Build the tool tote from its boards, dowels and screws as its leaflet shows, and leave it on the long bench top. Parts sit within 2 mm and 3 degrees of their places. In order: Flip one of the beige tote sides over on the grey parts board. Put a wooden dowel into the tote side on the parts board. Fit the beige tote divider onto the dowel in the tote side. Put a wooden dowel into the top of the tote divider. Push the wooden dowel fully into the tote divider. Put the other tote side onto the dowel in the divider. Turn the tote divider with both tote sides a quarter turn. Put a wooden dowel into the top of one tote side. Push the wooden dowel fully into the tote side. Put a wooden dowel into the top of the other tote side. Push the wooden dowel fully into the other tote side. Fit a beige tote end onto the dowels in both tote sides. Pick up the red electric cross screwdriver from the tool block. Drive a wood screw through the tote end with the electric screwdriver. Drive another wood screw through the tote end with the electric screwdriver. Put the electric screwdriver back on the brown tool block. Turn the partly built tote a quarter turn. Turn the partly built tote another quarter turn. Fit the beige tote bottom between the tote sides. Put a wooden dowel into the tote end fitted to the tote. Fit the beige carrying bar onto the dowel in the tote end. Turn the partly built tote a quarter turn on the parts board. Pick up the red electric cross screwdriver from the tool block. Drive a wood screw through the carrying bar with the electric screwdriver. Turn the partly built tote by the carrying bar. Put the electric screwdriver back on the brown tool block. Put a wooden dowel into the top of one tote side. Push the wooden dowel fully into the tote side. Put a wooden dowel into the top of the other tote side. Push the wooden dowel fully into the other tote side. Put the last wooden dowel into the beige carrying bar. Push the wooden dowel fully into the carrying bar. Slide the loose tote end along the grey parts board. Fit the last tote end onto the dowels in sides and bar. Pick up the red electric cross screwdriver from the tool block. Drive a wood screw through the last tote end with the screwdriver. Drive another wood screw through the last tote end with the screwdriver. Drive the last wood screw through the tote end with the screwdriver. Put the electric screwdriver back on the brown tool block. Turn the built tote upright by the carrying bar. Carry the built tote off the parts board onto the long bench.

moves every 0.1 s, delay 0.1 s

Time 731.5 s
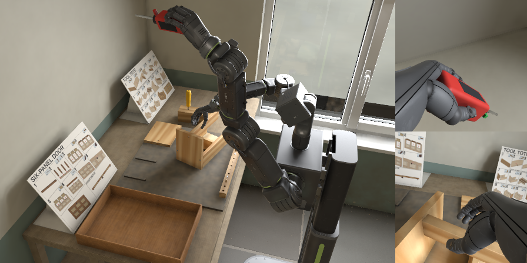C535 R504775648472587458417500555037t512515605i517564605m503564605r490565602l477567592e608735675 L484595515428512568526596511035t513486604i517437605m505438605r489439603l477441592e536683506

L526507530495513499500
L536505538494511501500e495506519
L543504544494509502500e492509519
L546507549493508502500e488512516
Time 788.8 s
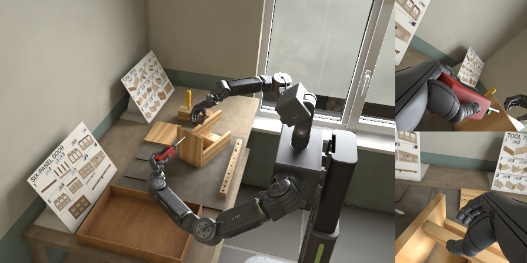C535 R503772652483586452418515555037t513514604i518563605m503564605r489564602l477566592e605733675 L466779594556499583583501444034t522484604i514436605m502440605r489444602l477441592e513785492

Rt500501500
Lt500454476i503526492m502516494
R501499499 L501498497
R501495504500500501500 L501499493
R502490510500501502500 L501499486
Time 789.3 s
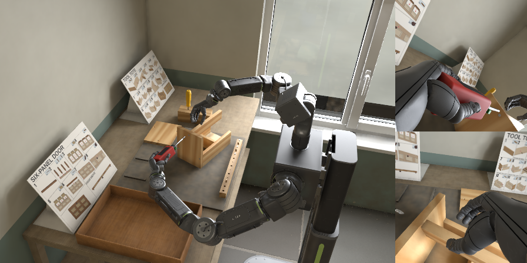C535 R503772652483586452418515556036t513515605i518563605m503564605r489564602l477566592e605733675 L466779594556499583583501444034t523484604i515436605m502440605r489444602l477441592e513785492

R503481521499501503500 L500499473
R504473530498502505500e509499500 L499498462e504498472
R504468535497502506500 L499498452
R504467536498502506500 L499498446
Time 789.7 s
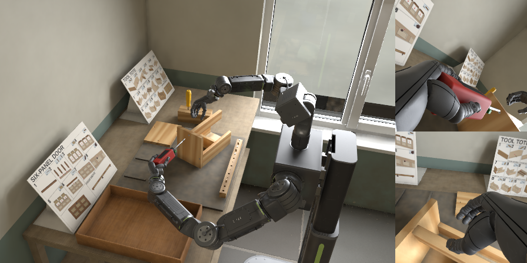C535 R503768657481585451418514556036t513515605i518563605m503564605r489564602l477566592e607733675 L465779589556499583583500444034t523484604i516436605m503440605r490444602l477441592e514785486

R504473530498501505500 L499498443
R503480522499501503500 L499498443
R502489511 L499499446
L499499451e513501477
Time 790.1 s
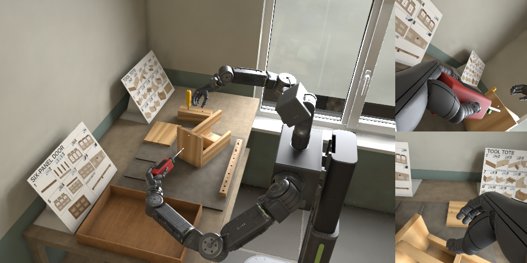C535 R504758668474582449419510557036t513515605i518563605m503564605r489564602l477566592e610734675 L465778571556499583583500444034t523484604i516436605m503440605r490444602l477441592e517785473

R501498500 L499499461e510501484
L499499472t498455477
L500499485
hold
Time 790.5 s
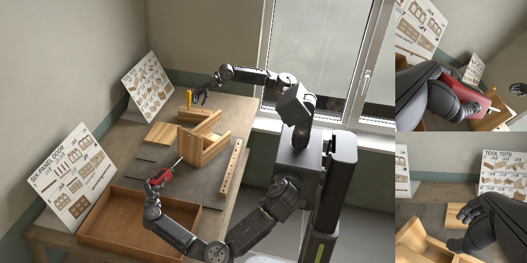C535 R504756670473582449419509558036t513515605i518563605m503564605r489564602l477566592e610733675 L464778555556499583583501444034t523484604i516436605m503440605r490444602l477441592e521785465

hold
hold
hold
B499500500
B491501500
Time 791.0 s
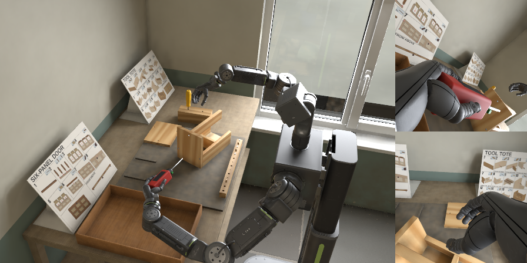C535 R504756671473582449419509558036t513515605i518563605m503564605r489564602l477566592e610733675 L464778553556499583583501444034t523484604i516436605m503440605r490444602l477441592e522785465

B477504500
B461507500
B449509500
B443510500
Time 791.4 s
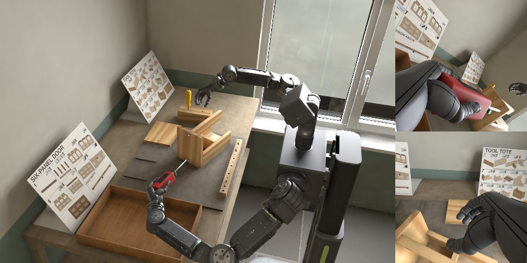C535 R510757668474582449419510558036t513515605i518563605m503564605r489564602l477566592e618733671 L470779550556499583583500444034t523484604i516436605m503440605r490444602l477441592e529785460

B445509500
B454508500
B469505501
B486503501
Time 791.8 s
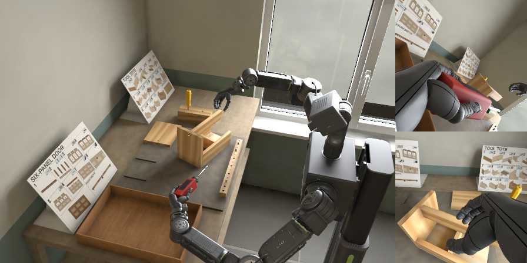C535 R533755656473582449419509558036t513515605i518563605m503564605r489564602l477566592e637733661 L492778539556499583583501444034t523484604i516436605m503440605r490444602l477441592e549785451

hold
hold
hold
hold
